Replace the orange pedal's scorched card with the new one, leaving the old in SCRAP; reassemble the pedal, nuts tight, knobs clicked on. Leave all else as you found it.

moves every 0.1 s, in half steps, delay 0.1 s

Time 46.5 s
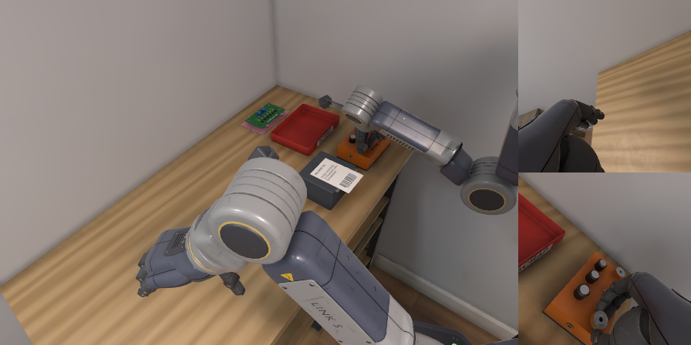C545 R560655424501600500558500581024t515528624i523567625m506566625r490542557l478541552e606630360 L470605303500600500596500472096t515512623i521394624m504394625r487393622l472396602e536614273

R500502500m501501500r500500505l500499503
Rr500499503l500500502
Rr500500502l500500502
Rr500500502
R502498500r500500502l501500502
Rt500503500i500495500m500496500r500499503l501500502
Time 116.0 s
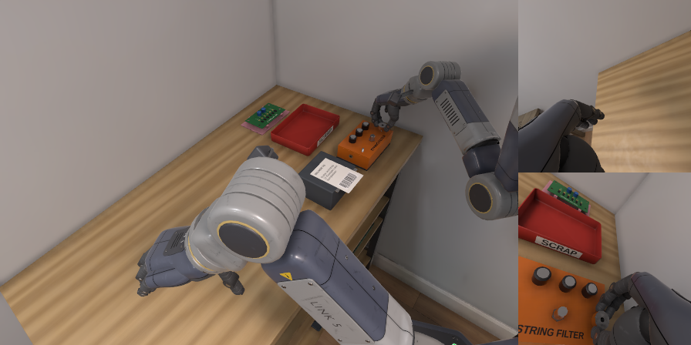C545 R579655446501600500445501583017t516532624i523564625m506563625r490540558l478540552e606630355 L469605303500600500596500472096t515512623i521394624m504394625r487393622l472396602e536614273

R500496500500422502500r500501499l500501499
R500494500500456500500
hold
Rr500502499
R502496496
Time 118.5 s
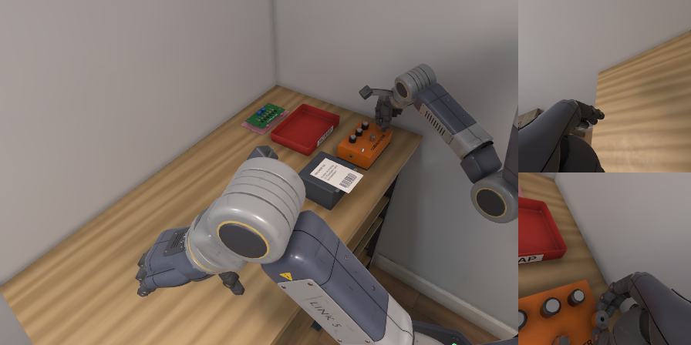C545 R579655446501600500505500600019t515531624i524565625m506566625r490540564l479540558e610630354 L469605303500600500596500472096t515512623i521394624m504394625r487393622l472396602e536614273

R502498498498428500500t500509497i499494498m500495498r500500497
R504498500498418502500t500510497m500494498r500500497l501501498
R502500500500418502500i500493498l501501498
R502500498500416500500t501510497r500501497l500501498
R502498498500412500500i499494499l500500498
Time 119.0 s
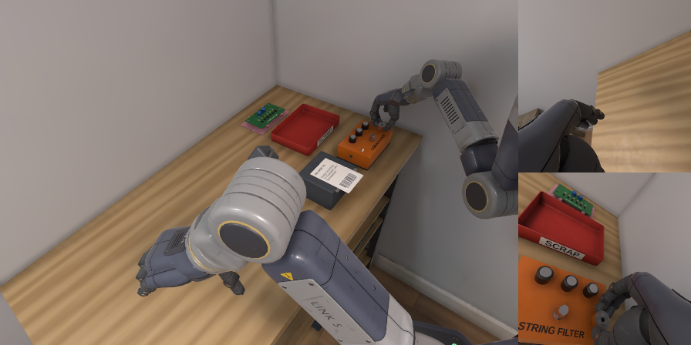C545 R579655446500600499441501581017t515532624i524564625m506565625r490541559l479541554e606630354 L470605303500600500596500472096t515512623i521394624m504394625r487393622l472396602e536614273

R502496498502430500500
R502490498502462500500i499495499r500501498l500500498
R502488498500484500500
R502488498500492500500
R502492498
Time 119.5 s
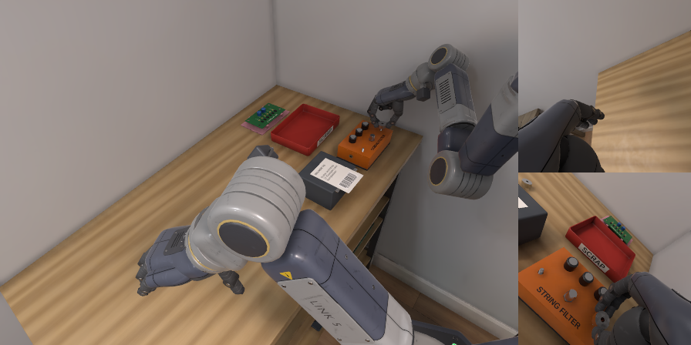C545 R579653447500600500413500549017t515532624i524564625m506565625r490542556l478541551e592628366 L470605303500600500596500472096t515512623i521394624m504394625r487393622l472396602e536614273

hold
hold
R502488498
R496476496
R469468495t501509498i499496499r499501499
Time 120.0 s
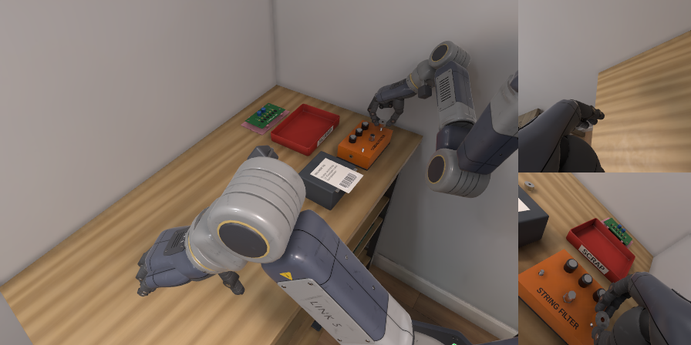C545 R579651446500600500412500548017t515532624i524564625m506565625r490542556l478541551e592627367 L469605303500600500596500472096t515512623i521394624m504394625r487393622l472396602e536614273

R437466491
R412480486500502500500t502508498m500495499
R399500483500504500500m500496499
R395510484500506500500
R395510484500506502500t500509498
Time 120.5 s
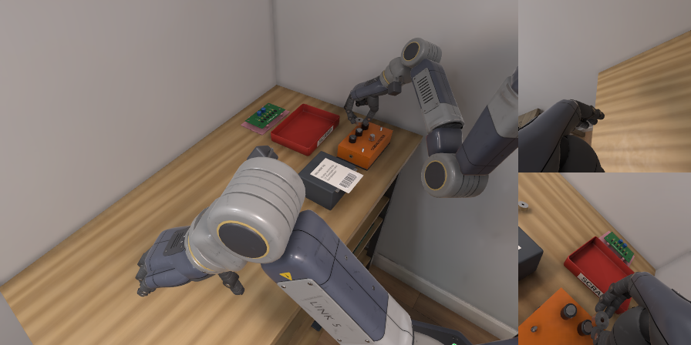C545 R558647444501600500413501550018t516532624i524564625m506565625r490543556l478542551e589627365 L469605303500600500596500472096t515512623i521394624m504394625r487393622l472396602e536614273

R395510484500508502500
R394512486500510502500
R394512486502510500500
R395512484502510500500t501508498i499497499
R395510484500510502500t501507498
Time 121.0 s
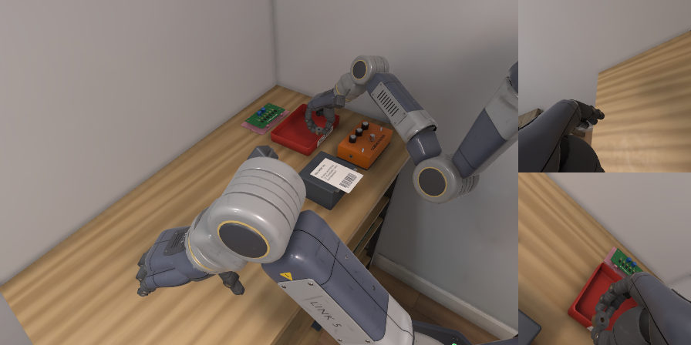C545 R528651440501600500418501557018t515532624i524564625m506565625r490543556l478542551e584626363 L469605303500600500596500472096t515512623i521394624m504394625r487393622l472396602e536614273

R395510484500510502500
R395510484502508502500e445472498
R395512484502506500500
R398514486500506500500t500508497i500496499
R402520485
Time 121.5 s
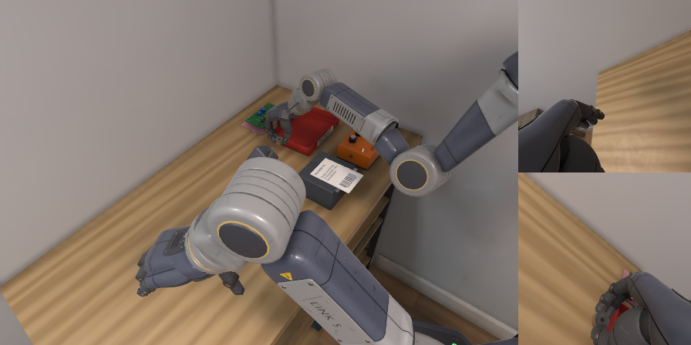C545 R499655436501600500422501563018t515532624i523564625m506565625r490543556l478542551e570619363 L469605303500600500596500472096t515512623i521394624m504394625r487393622l472396602e536614273

R416534488502502502500
R437548491502502502500
R469546495
R494536499
R504526500
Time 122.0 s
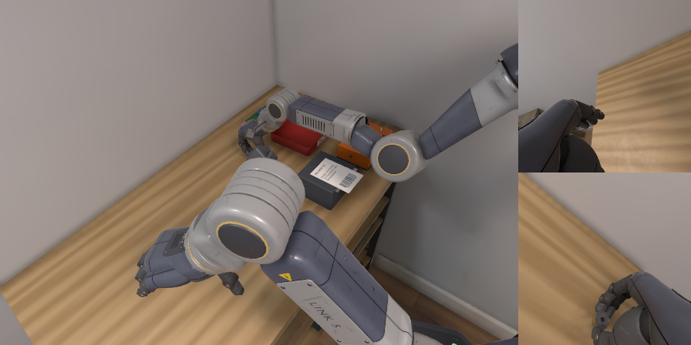C545 R481665434500600500424500564018t515532624i524564625m506565625r490543556l478542551e561612367 L469605303500600500596500472096t515512623i521394624m504394625r487393622l472396602e536614273

R506516499
R504508500
hold
R502498500
hold
hold
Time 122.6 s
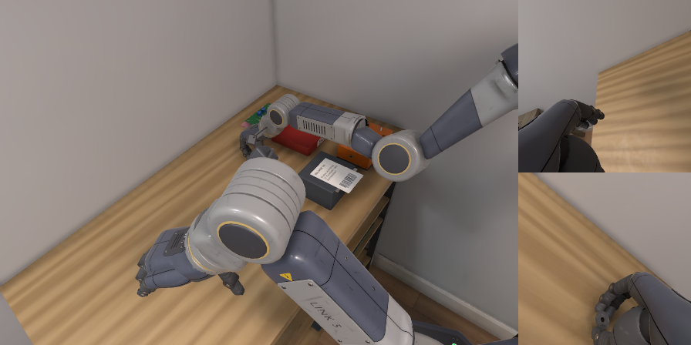C545 R481669434500600500424500564018t515532624i524564625m506565625r490543556l478542551e561612368 L469605303500600500596500472096t515512623i521394624m504394625r487393622l472396602e536614273

hold
R504496500
hold
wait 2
Rt500504499i500498499m500498499
R502496498500502500500t500499500i500499500m500499500
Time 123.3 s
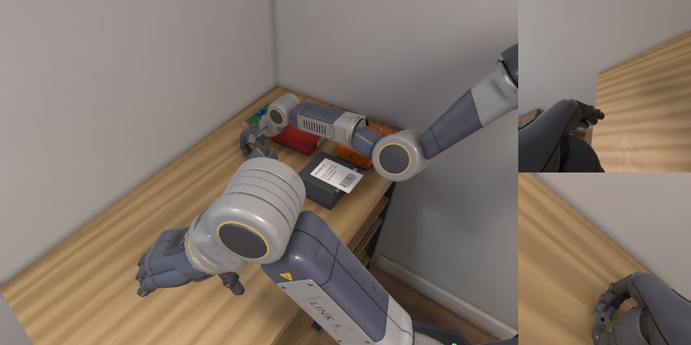C545 R481669435500600500424500565018t515532624i524564625m506565625r490543556l478542551e561612368 L469605303500600500596500472096t515512623i521394624m504394625r487393622l472396602e536614273

R502490498t500499500i500502500m500501500
R502482498500500500500t500498500i500503500m500503500
R502474498t500497500i500504500m500504500
R504464500t500492500i500508500m500508500r500499502l500499501
R518448500t500484500i500515500m500515500r501497503l501497503
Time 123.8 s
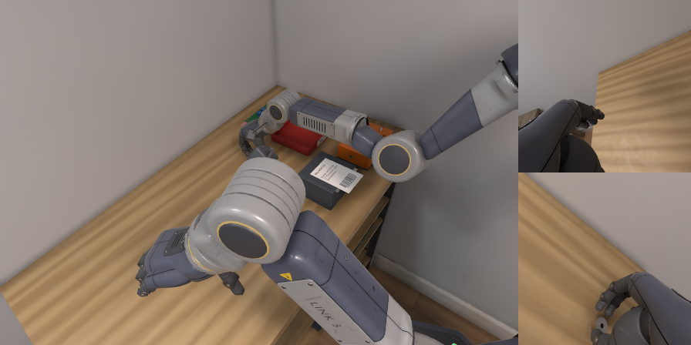C545 R482664434500600500424500565026t515528624i524568625m506569625r490543556l478542551e561612367 L469605303500600500596500472096t515512623i521394624m504394625r487393622l472396602e536614273

R536438500t500481501i500517500m500517500r500498506l501498505
R563446503r500499504
R585462504l500500502
R597478505498498500500t500497500r500500502l500500502e542530483
R601488506
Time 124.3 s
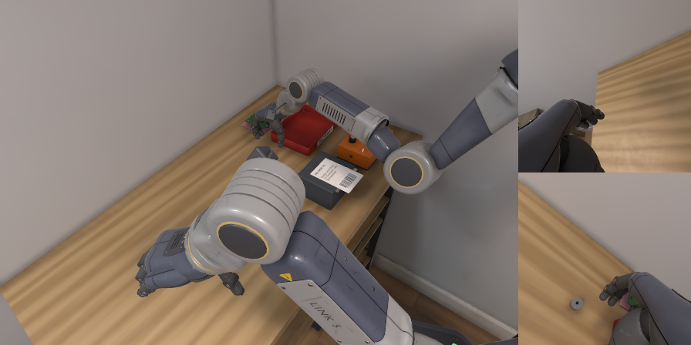C545 R497651435500600500424500565064t515508625i524586625m507587625r490540561l478539556e567617364 L469605303500600500596500472096t515512623i521394624m504394625r487393622l472396602e536614273

R601494506r500500502l501500502
R599496505r500500502l501500502
R599494505r500500502
R601494506r500500502l500500501
R601494506l500500501
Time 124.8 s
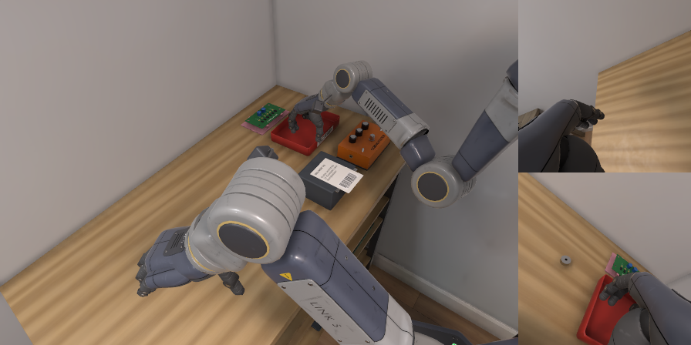C545 R524650437500600500423500564065t515507625i524586625m507587625r490540565l479539559e582625360 L469605303500600500596500472096t515512623i521394624m504394625r487393622l472396602e536614273

R599494505
R599492505
R597492505
R597494505
R593494503
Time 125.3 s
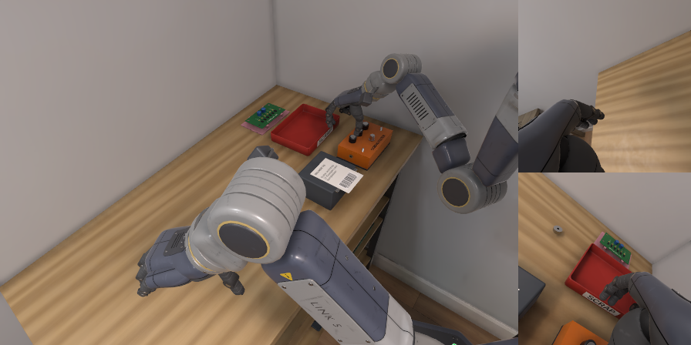C545 R548648438500600500423500564065t515507625i524586625m507587625r490540566l479539560e595628358 L470605303500600500596500472096t515512623i521394624m504394625r487393622l472396602e536614273

R575496503
R553496502
R526498501
hold
R502498498
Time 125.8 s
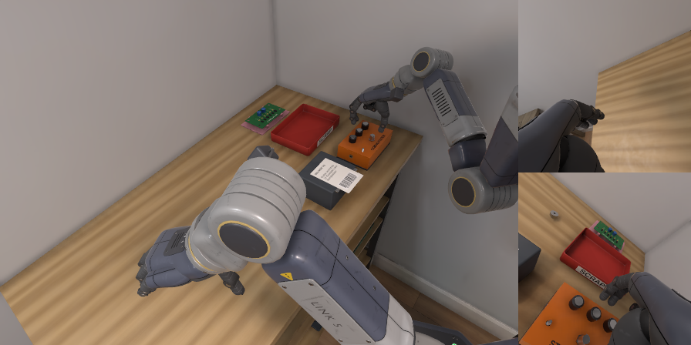C545 R565647439500600500423500564065t515507625i524586625m507587625r490540566l479539560e600629357 L470605303500600500596500472096t515512623i521394624m504394625r487393622l472396602e536614273

R502498498
R502502498500498500500
R502518500
R502532500502500500500
R500532500502500500500
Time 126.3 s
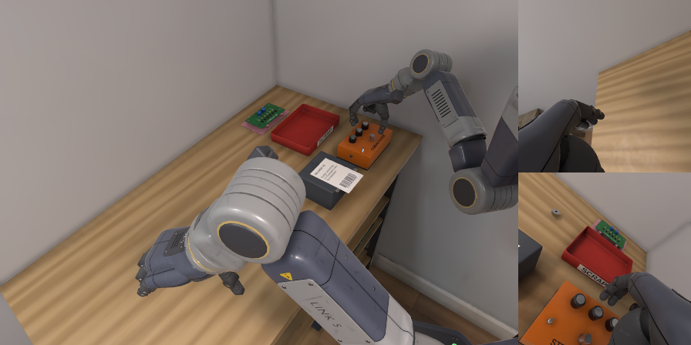C545 R566650439500600500423500564065t515507625i524586625m507587625r490540566l479539560e601629357 L469605303500600500596500472096t515512623i521394624m504394625r487393622l472396602e536614273

R500524498
R502516498
R502510500
R502504500
hold
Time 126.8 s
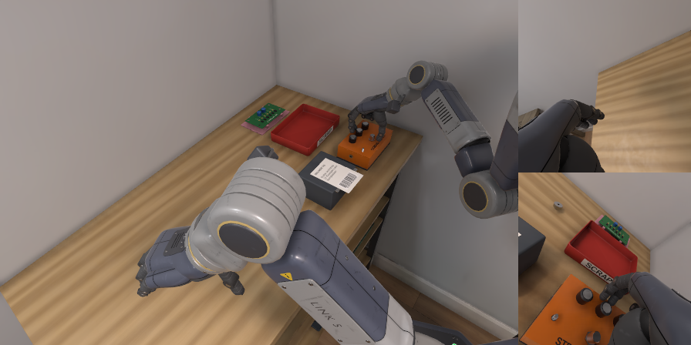C545 R565655440500600500423500564065t515507625i524586625m507587625r490540566l479539560e605629355 L469605303500600500596500472096t515512623i521394624m504394625r487393622l472396602e536614273

R502500498
hold
Rt500503500i499495500m500496500
Rt500511500i499489500m500488500
Ri500495500
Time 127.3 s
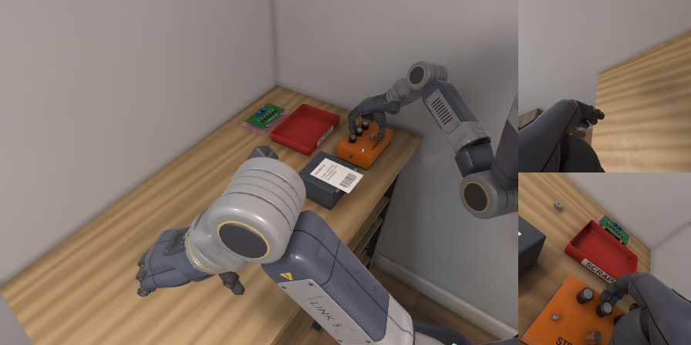C545 R565656439500600500423500564061t515509625i524583625m507585625r490540566l479539560e605629355 L469605303500600500596500472096t515512623i521394624m504394625r487393622l472396602e536614273

Rt500499500i500499500m500500499
Rt501502500i500498500m500499499r500500499l500500499
Rt501510499i499494500m500495499r500500497l501500497
Rt501519497i499490499m500490498
Rt501518497r500500497l501501497
Rt501521496i499486498m500487497r500500497l501500497
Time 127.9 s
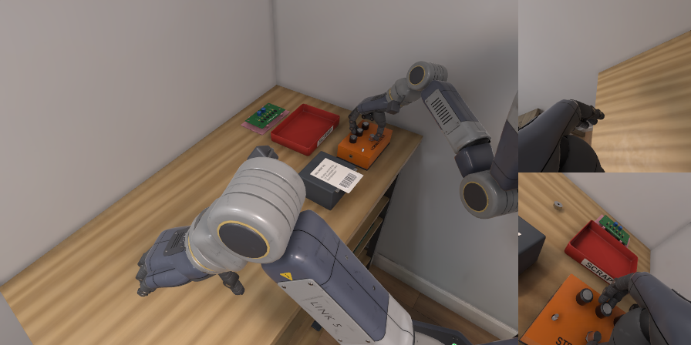C545 R565656440500600500423500564051t515514625i524580626m506581625r490540563l479539557e605629355 L469605303500600500596500472096t515512623i521394624m504394625r487393622l472396602e536614273

Rr500500497l500500498
R502498498r500500497l500500498
R502488498r500501497l500501498
R502476498l500501498
R502462500r500501498l500501498
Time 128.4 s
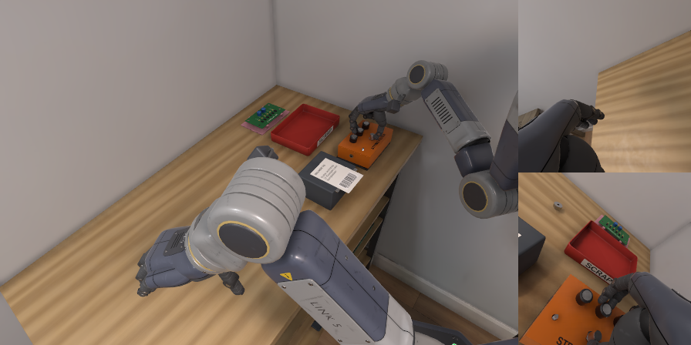C545 R565654439500600500423500564048t515515624i524578625m506579625r490541559l479540553e605629355 L469605303500600500596500472096t515512623i521394624m504394625r487393622l472396602e536614273

R502448500m500489498
R502438498r499501499l500501499e448494522
R497434494r499501499l500501499e444492525
R479438476t502521496r500501499
R462448454r500501499
